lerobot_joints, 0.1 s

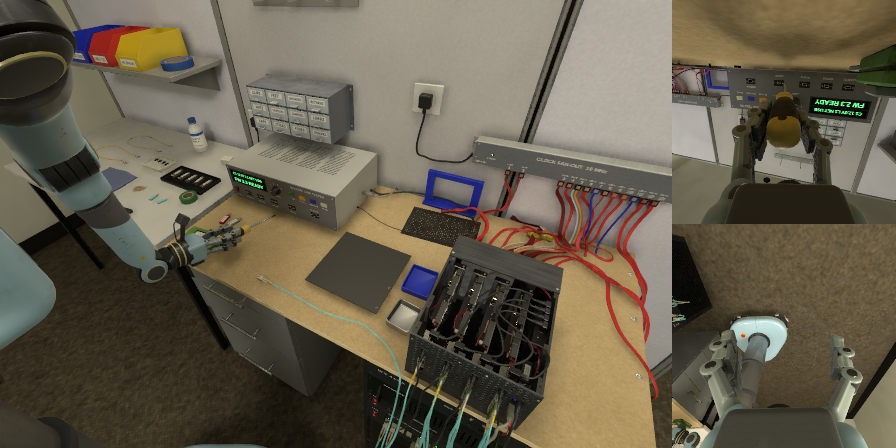R joints 29 0 81 0 -113 0, 507 -241 957, -5 0 -100, 0 -100 0, 104. L joints -55 10 56 -94 -72 0, -217 551 815, 20 96 -21, -98 20 -1, 31. Torso joints 593. Camera 423 132 1419, -42 63 -65, 86 51 -6
{"right_j1.pos": 28.6, "right_j2.pos": -0.1, "right_j3.pos": 81.3, "right_j4.pos": -0.1, "right_j5.pos": -112.7, "right_j6.pos": 0.0, "right_grip.pos": 100, "left_j1.pos": -55.1, "left_j2.pos": 9.6, "left_j3.pos": 56.3, "left_j4.pos": -94.0, "left_j5.pos": -72.5, "left_j6.pos": 0.5, "left_grip.pos": 30, "t1.pos": 593.0}

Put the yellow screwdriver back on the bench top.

{"right_j1.pos": 28.6, "right_j2.pos": -0.1, "right_j3.pos": 81.3, "right_j4.pos": -0.1, "right_j5.pos": -112.7, "right_j6.pos": 0.0, "right_grip.pos": 100, "left_j1.pos": -54.3, "left_j2.pos": 9.8, "left_j3.pos": 54.5, "left_j4.pos": -94.7, "left_j5.pos": -71.0, "left_j6.pos": 1.3, "left_grip.pos": 0, "t1.pos": 593.0}
